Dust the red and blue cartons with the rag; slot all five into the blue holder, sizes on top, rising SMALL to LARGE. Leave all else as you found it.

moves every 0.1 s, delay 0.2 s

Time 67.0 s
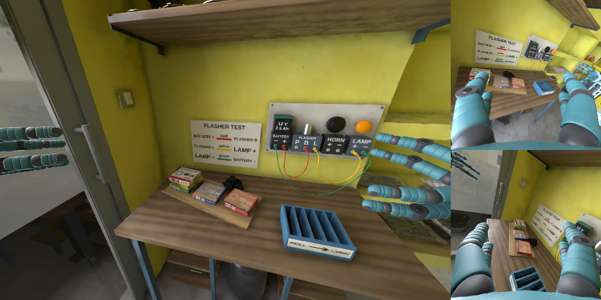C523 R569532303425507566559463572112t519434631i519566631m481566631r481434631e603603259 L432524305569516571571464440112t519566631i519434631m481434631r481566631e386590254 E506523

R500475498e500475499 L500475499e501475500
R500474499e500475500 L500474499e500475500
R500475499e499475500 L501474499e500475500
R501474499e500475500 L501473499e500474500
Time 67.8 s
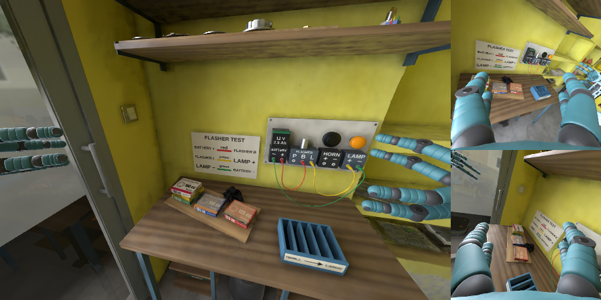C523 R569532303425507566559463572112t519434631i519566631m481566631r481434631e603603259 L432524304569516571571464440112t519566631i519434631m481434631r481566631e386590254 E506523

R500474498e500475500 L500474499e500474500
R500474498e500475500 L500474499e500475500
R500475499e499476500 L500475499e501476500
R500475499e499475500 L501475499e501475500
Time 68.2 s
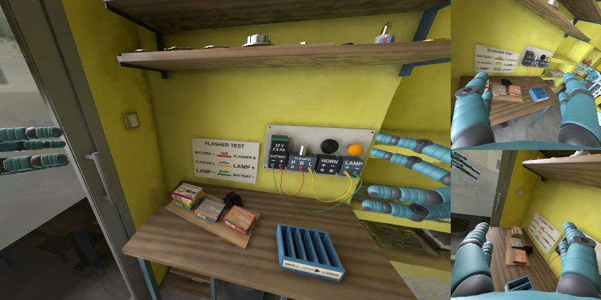C523 R569532303425507566559463572112t519434631i519566631m481566631r481434631e603602259 L432524305569516571571464440112t519566631i519434631m481434631r481566631e386589254 E506523

R501476499e499476499 L501476498e501477500
R501479499e497479498 L501479498e502480500
R501484498e496484497 L500483498e503484500
R500489498e497489498 L500489499
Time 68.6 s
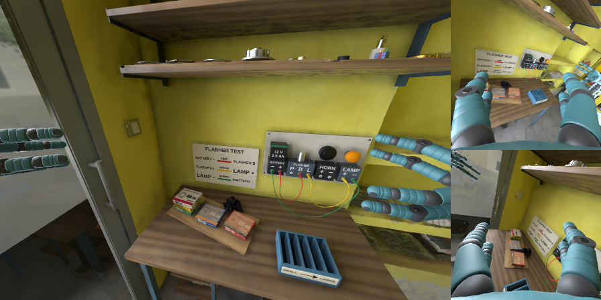C523 R569532303425507566559463572112t519434631i519566631m481566631r481434631e602603259 L432525304569516571571464440112t519566631i519434631m481434631r481566631e386590254 E506523

hold
hold
hold
hold
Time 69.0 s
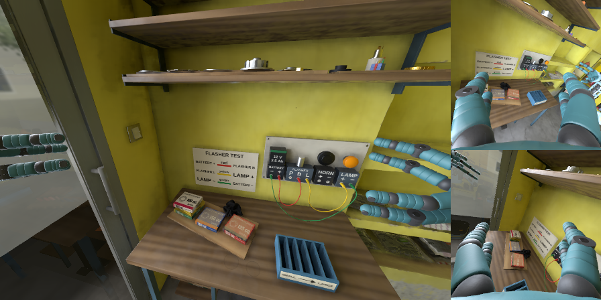C523 R568534303425507566559463572112t519434631i519566631m481566631r481434631e602605258 L432526305569516571571464440112t519566631i519434631m481434631r481566631e387592254 E506523

B505502498
B515505494
R500500502 B528509489
B540513484
B548515481
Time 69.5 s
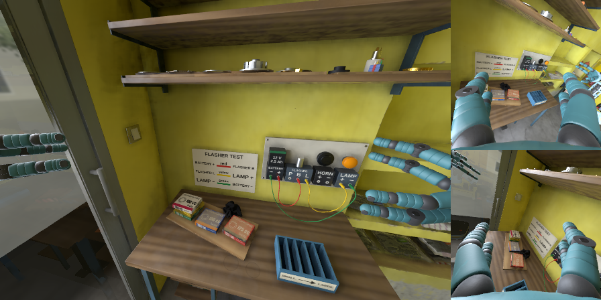C523 R568533303425507566559463571112t519434631i519566631m481566631r481434631e601605261 L432526305569516571571464439112t519566631i519434631m481434631r481566631e386592256 E506523

L499501505 B551516479
B549516480
B544514482
B536511485
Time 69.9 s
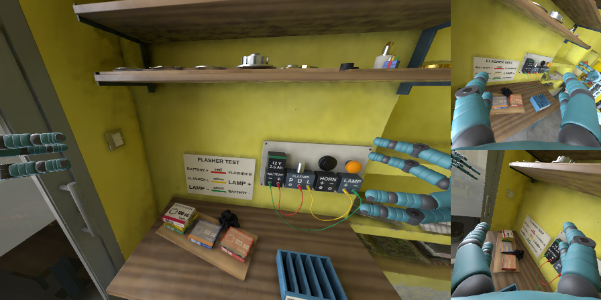C524 R569534303425507566559464572112t519434631i519566631m481566631r481434631e602605257 L432526305569517571571464440112t519566631i519434631m481434631r481566631e387592253 E506523

B524508490
B510504496
hold
hold
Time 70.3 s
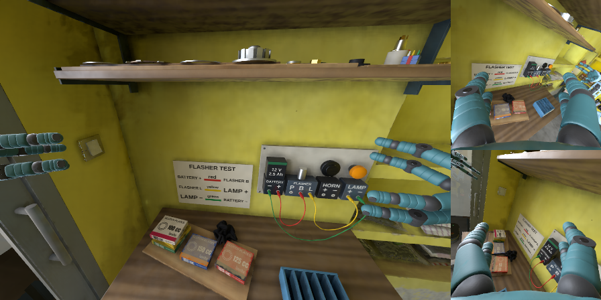C524 R569534302425507566559464572112t519434631i519566631m481566631r481434631e602605256 L432526304569517571571464440112t519566631i519434631m481434631r481566631e387592252 E506523

hold
hold
hold
hold
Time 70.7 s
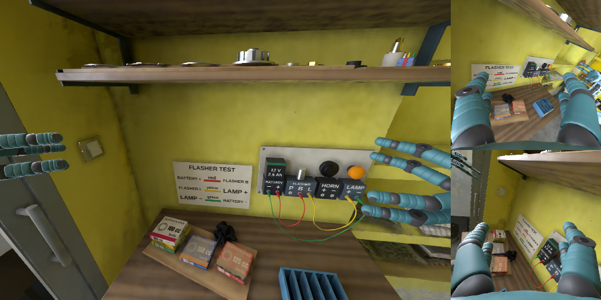C523 R569534303425507566559463572112t519434631i519566631m481566631r481434631e602605259 L432526305569516571571464439112t519566631i519434631m481434631r481566631e387592255 E506523

hold
hold
hold
hold
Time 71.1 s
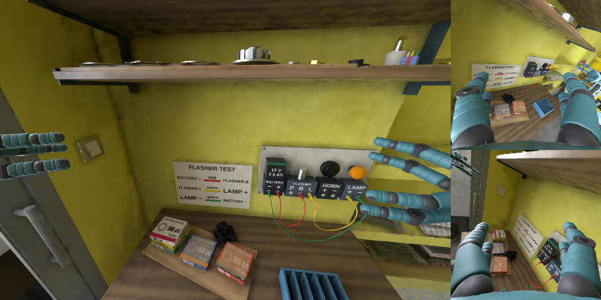C523 R569534303425507566559463572112t519434631i519566631m481566631r481434631e602605258 L432526304569516571571464440112t519566631i519434631m481434631r481566631e387592254 E506523

hold
hold
E498507
E491529
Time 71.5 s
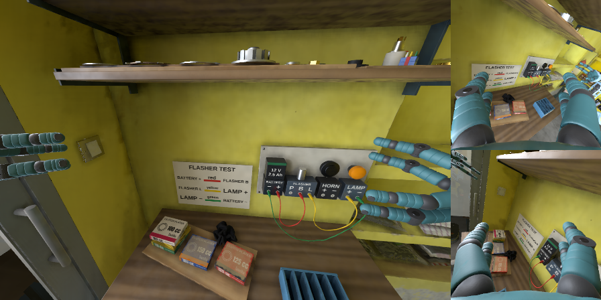C523 R569534303425507566559463572112t519434631i519566631m481566631r481434631e602605258 L432526305569516571571464440112t519566631i519434631m481434631r481566631e387592254 E506523

E482561
E473590
E469604
E471598
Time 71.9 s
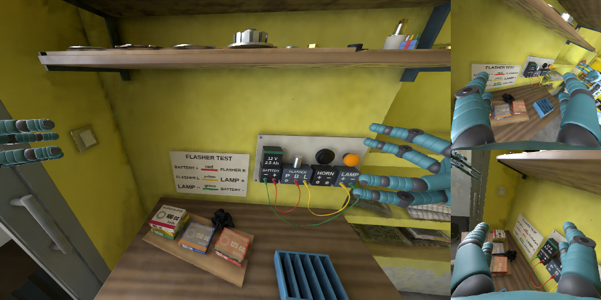C532 R565530306422507562556463574112t519434631i519566631m481566631r481434631e600601264 L428522302565516574574464443112t519566631i519434631m481434631r481566631e385588249 E504532

E478573
hold
hold
hold
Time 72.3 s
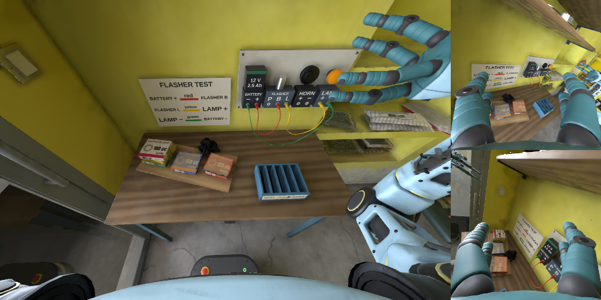C556 R554520318415507552547463581112t519434631i519566631m481566631r481434631e594592280 L419513297556516581580464452112t519566631i519434631m481434631r481566631e383579240 E497555

hold
hold
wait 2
R502512500497500498500 L505512506500502502500t500488500i500512500m500512500r500488500
R504526502494501496500 L509525515499503504500
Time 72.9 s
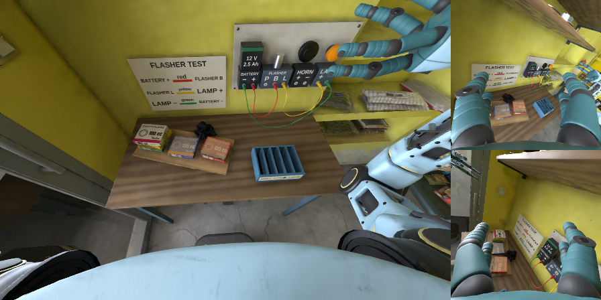C557 R554520319415507552546463581112t519434631i519566631m481566631r481434631e594591281 L419512297555516582580464453112t519566631i519434631m481434631r481566631e383578239 E496556

R505542504490501494500 L514539524498505507500t500489500i500511500m500511500r500489500
R506551505488501493500e508520467 L517547530498506508500t500489499i500510499m500510499r500490499
R507556505486501492500e509519463 L519552532498506509500t500489500i500511500m500511500r500489500
R507558505486501491500e509517463 L519553533498506509500t500489500i500511500m500511500r500489500
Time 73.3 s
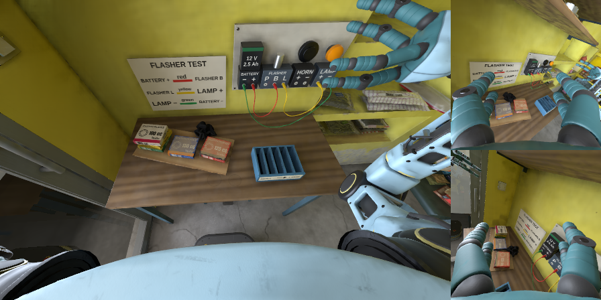C557 R555530320416515552545468583112t519434631i519566631m481566631r481434631e595597274 L422522303558520579580467450092t519554631i519446631m481446631r481554631e387585239 E496556

R507559505486501491500e512512461 L519554532497507510500t500488500i500512500m500512500r500488500
R507559506486501490500e512510463 L518554533497507510500t500488500i500512500m500512500r500488500
R507559506485502490500 L518555533497507510500t500488500i500512500m500512500r500488500
R507559506485502491500 L519555534497506510500t500488500i500512500m500512500r500488500
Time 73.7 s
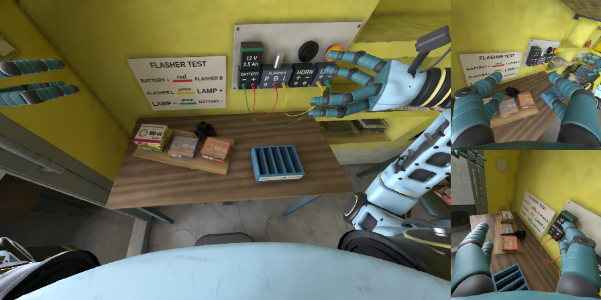C557 R557551323419531549543477587112t519434631i519566631m481566631r481434631e598602261 L429540315561529573579475444065t519539631i519458631m481458631r481542631e392592237 E496556

R506559506485502491500 L519555534498506510500t500495500i500511500m500511500r500489500
R506559506486501491500 L519555534498506510500t500495500i500505500m500505500r500495500
R506559506486501491500 L518554533498506509500t500499500
R506556506487501491500e501502486 L518554533497506509500t500493498i500508498m500508498r500492498
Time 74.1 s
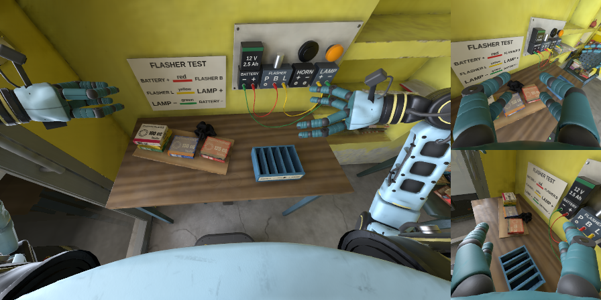C557 R559572325424548543543488589112t519434631i519566631m481566631r481434631e599604252 L435560327563538567577482438040t519528631i519471631m481471631r481529631e393593237 E496556

R506549505488502492500e501501491 L518554533497506510500t500499500i500502500m500502500r500498500
R505538503491501493500 L518555534498506510500t500495499i500508498m500508498r500492498
R503523501494501496500 L518555534498507510500t500502501i500499501m500499501r500501501
L518554534498507510500e515506528
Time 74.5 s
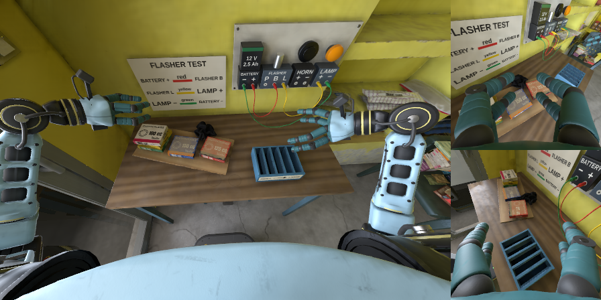C557 R562592327430562535544499590112t519434631i519566631m481566631r481434631e599605247 L443581341564548560572489432032t519524631i519476631m481476631r481524631e394593243 E496556

R500503499 L518554534498506510500i500497501m500497501r500503501e519507530
R500500499500500499500 L518554534498506510500e522507531
L518554534498506510500e523505532
L518552533498506510500e525503532
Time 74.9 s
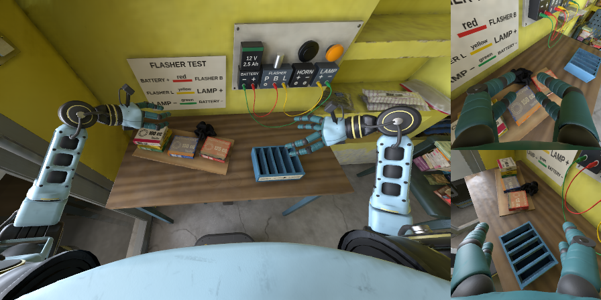C557 R562595327431564534544500590112t519434631i519566631m481566631r481434631e599605247 L448598351563556554568494427034t519525631i519475631m481475631r481525631e400595253 E496556

L516546528498505509500
L513536522499504507500
L507522513
L503510506500500503500
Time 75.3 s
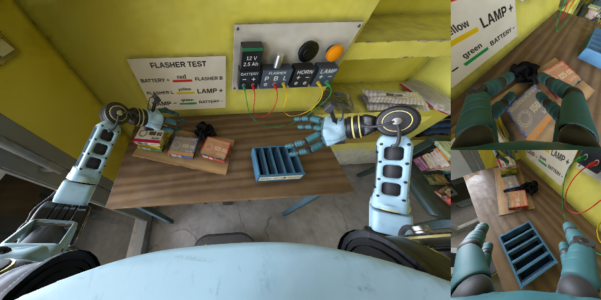C557 R562596327431564534544500590112t519434631i519566631m481566631r481434631e600605246 L455618363561564547562499421034t519525631i519475631m481475631r481525631e408596263 E496556

hold
hold
L499499499500500500500
hold
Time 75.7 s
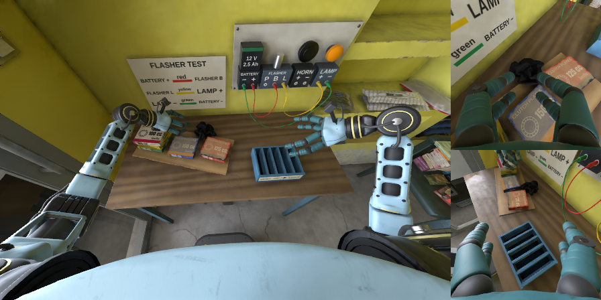C557 R562595327431564534544500590112t519434631i519566631m481566631r481434631e600605247 L456620365559566546561500421034t519525631i519475631m481475631r481525631e409596265 E496556

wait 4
R500499498
L499499498
hold
hold
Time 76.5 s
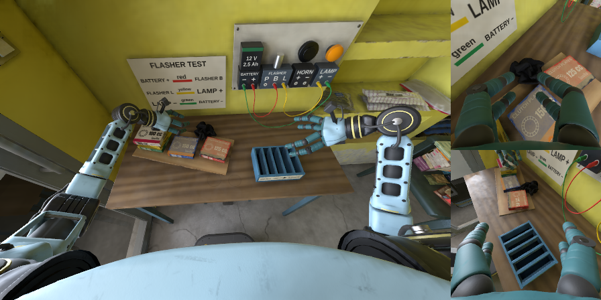C557 R562595327431564534544500590112t519434631i519566631m481566631r481434631e600605246 L455620365559566546561500421034t519525631i519475631m481475631r481525631e409596265 E496556

L500499499
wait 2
L509506506
L520514513
L532523521
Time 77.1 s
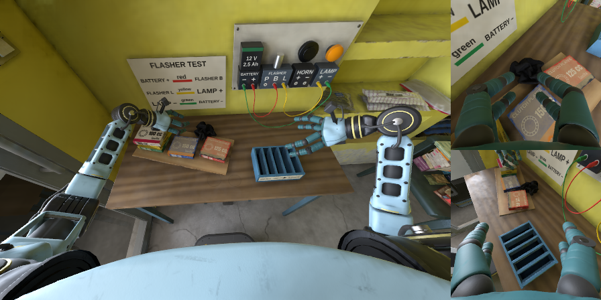C557 R562595327431564534544500590112t519434631i519566631m481566631r481434631e600605247 L457621366559566546561500421034t519525631i519475631m481475631r481525631e410596265 E496556

L538528526
L538531525
L534532522
L526530517
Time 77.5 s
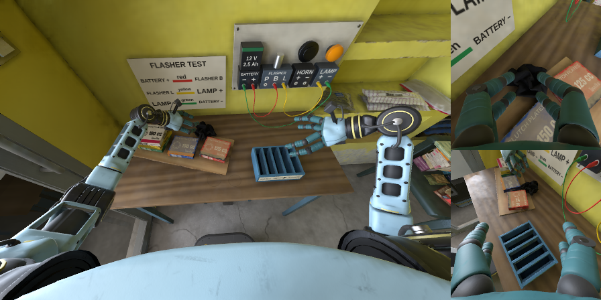C557 R562595327431564534544500590112t519434631i519566631m481566631r481434631e599605246 L468630374560566546561500421034t519525631i519475631m481475631r481525631e420596273 E496556

L518529512
L513527508
R499499499 L509524506
L506516503
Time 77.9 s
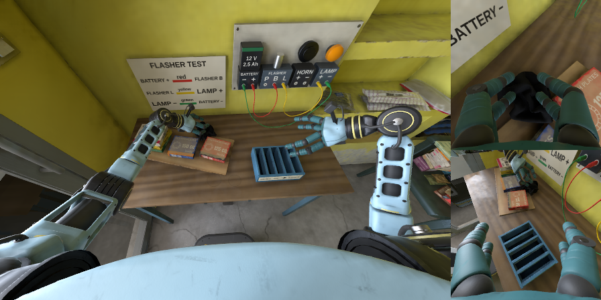C557 R562595327431564534544500590112t519434631i519566631m481566631r481434631e599605246 L475640379560566546561500421034t519525631i519475631m481475631r481525631e429595279 E496556

hold
L500502499
Lt500495500i500506500m500506500r500495500
L499500499r500495500
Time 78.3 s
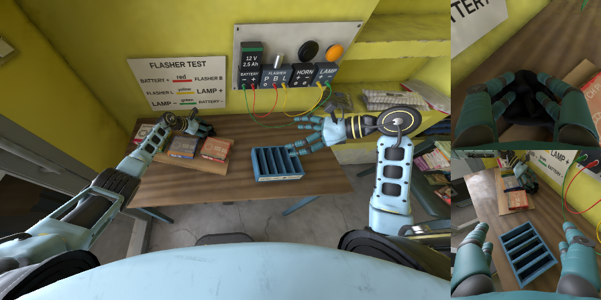C557 R562595327431564534544500590112t519434631i519566631m481566631r481434631e599605246 L477644380560566546561500421034t519525631i519475631m481475631r481525631e432594280 E496556

Lt500495500r500495500
Lt500495500i500506500m500506500r500495500
Lt500495500i500506500m500506500r500495500
Lt500495500i500506500m500506500r500495500
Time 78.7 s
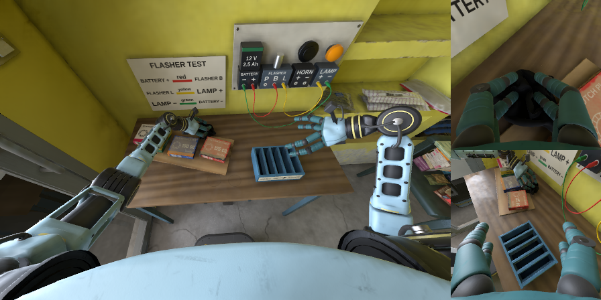C557 R562595327431564534544500590112t519434631i519566631m481566631r481434631e599605246 L477645380559566546561500421023t519519631i519481631m481481631r481520631e432594280 E496556

Lt500495500i500506500m500506500r500495500
Lt500495500i500506500m500506500r500495500
Lt500495500i500506500m500506500r500495500
Lt500495500i500506500m500506500r500495500
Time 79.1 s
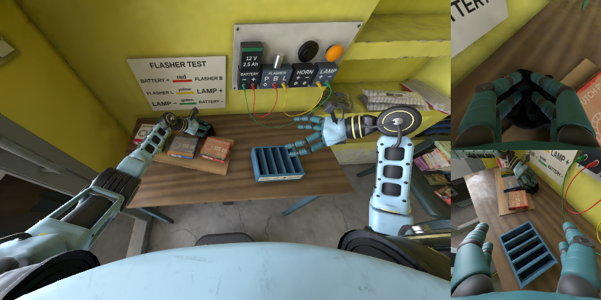C557 R562595327431564534544500590112t519434631i519566631m481566631r481434631e599605246 L477645380559566546561500421008t519512631i519489631m481488631r481513631e432594280 E496556

Lt500495500i500506500m500506500r500495500
Lt500495500i500506500m500506500r500495500
Lt500494500i500506500m500506500r500495500
Lt500494499i500506499m500507499r500494499
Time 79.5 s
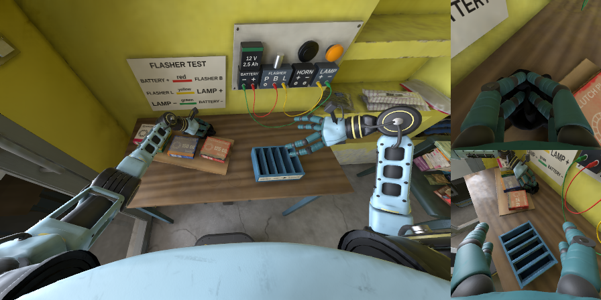C557 R562595327431564534544500590112t519434631i519566631m481566631r481434631e599605246 L477645380559566546561500421000t519508632i519494632m481493632r481510632e432594280 E496556

Lt500493499i500506499r500492499
Lt500497499i500505498m500505498r500495498
Lt500490495i500516492m500516492r500484493
Lt500480488i500530481m500530481r500471482
Lt500472481i500541468m500541468r500460470
Lt500471480i500542465m500543464r500458466
Lt500472481
hold
Li500542465
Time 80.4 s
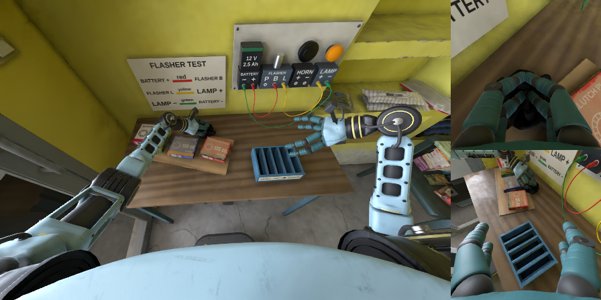C557 R562595327431564534544500590112t519434631i519566631m481566631r481434631e599605246 L477645380559566546561500421000t519503631i519494633m481494633r481509633e432594280 E496556

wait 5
L498484497500499500500e496503497
L497468494
L494452490499497501500
L491445485498496501500
L484451473497492503500
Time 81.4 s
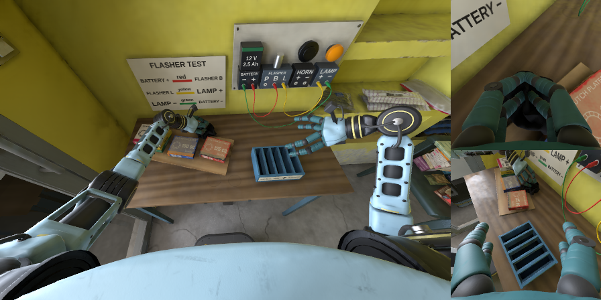C557 R562595327431564534544500590112t519434631i519566631m481566631r481434631e599605246 L476633378558567547563500423000t519503631i519494633m481494633r481509633e428595278 E496556

L477463461495488504500e466509472
L471479450494485505500e465513463
L468491447494484505500e468512459
L471499451494486505500
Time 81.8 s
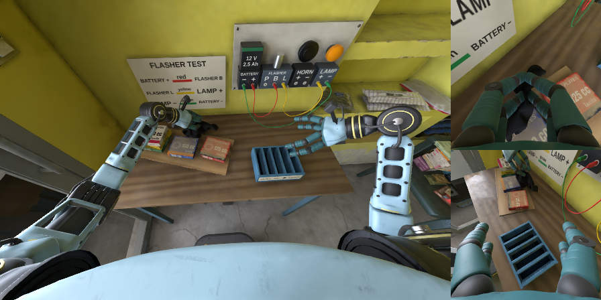C557 R562595327431564534544500590112t519434631i519566631m481566631r481434631e599605247 L467621365547572552574500433000t519503631i519494633m481494633r481509633e416598269 E496556

L477501460495488504500
L485502475
L493501488498496501500
hold
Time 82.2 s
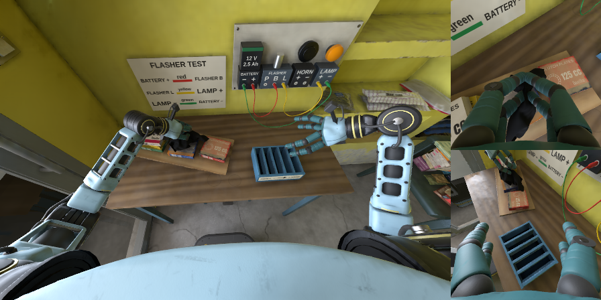C557 R562595327431564534544500590112t519434631i519566631m481566631r481434631e600605247 L460622353537576554582501443000t519503631i519494633m481494633r481509633e408600257 E496556

hold
hold
hold
hold
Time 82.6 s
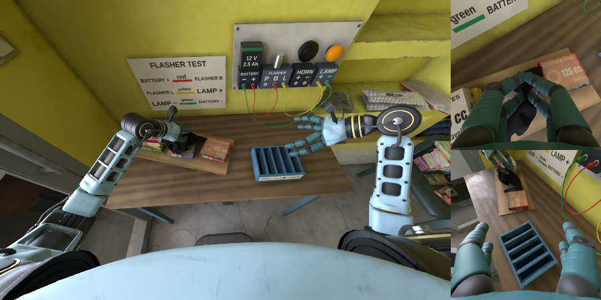C557 R562595327431564534544500590112t519434631i519566631m481566631r481434631e600605247 L460622353536576553583500444000t519503631i519494633m481494633r481509633e407600257 E496556

hold
hold
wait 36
L498515500
L496529501
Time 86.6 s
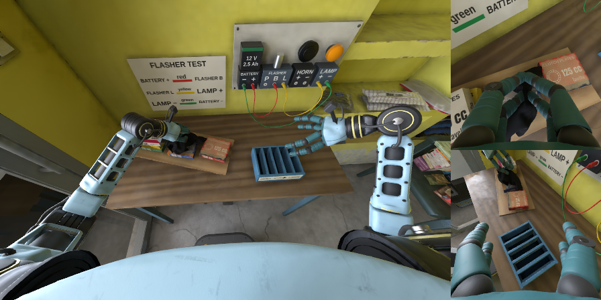C557 R562595327431564534544500590112t519434631i519566631m481566631r481434631e600605247 L460622353536576553583500444000t519503631i519494633m481494633r481509633e407600257 E496556

L493538503
L490536505
L488529507
L486521507
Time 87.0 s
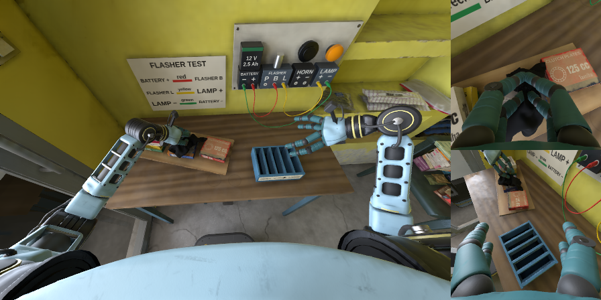C557 R562595327431564534544500590112t519434631i519566631m481566631r481434631e600605247 L458633354536576553582500443000t519503631i519494633m481494633r481509633e408601255 E496556

L477512505e498499499
L469505500
L470502481
L481502464
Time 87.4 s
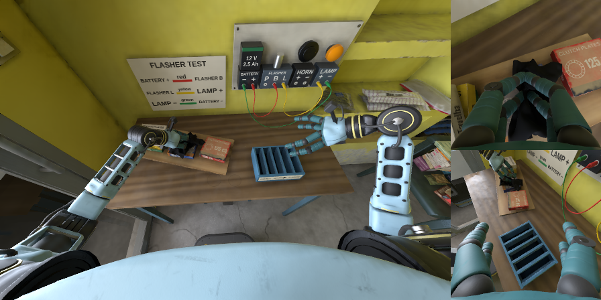C557 R562595327431564534544500590112t519434631i519566631m481566631r481434631e599605247 L452638356537576553582500443000t519503631i519494633m481494633r481509633e407601254 E496556

L505502463
L529502474
L550502484e520515500
L559502492e530518508
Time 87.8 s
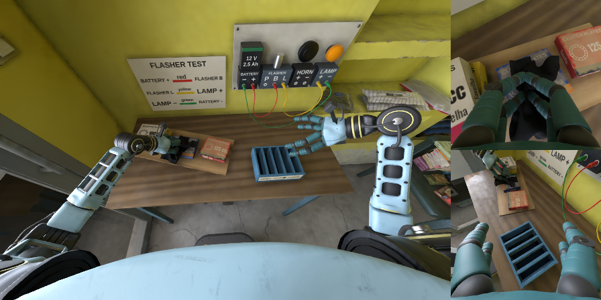C557 R562595327431564534544500590112t519434631i519566631m481566631r481434631e600605247 L448638347536576554583501444000t519503631i519494633m481494633r481509633e402600246 E496556

L549502512e533514522
L531502535e532506537
L518502553e531498547
L507502557m500542465e527492547
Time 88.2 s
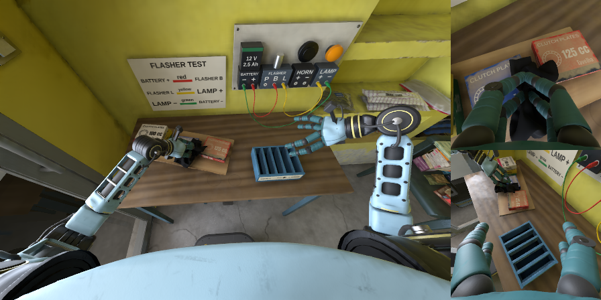C557 R562595328431564534544500590112t519434631i519566631m481566631r481434631e599605248 L466638350536577553583500444000t519503631i519494633m481494633r481509633e412605253 E496556

L484502544e511489531
L459502528e493489513
L446502515501500500500e482490502
L446502505e480492495
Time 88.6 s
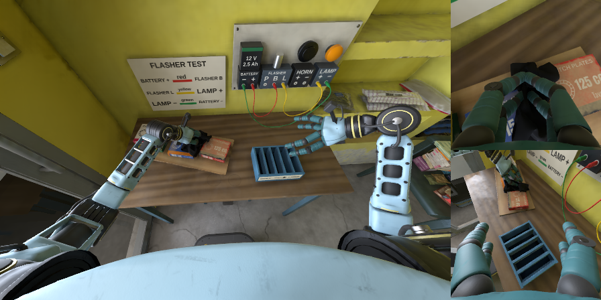C557 R562595328431564534544500590112t519434631i519566631m481566631r481434631e599605247 L465638364537577552582500443000t519503631i519494633m481494633r481509633e416601264 E496556

L460502484e477498480
L475502462e474502464
L486502449e473503455
L494502449e477501457
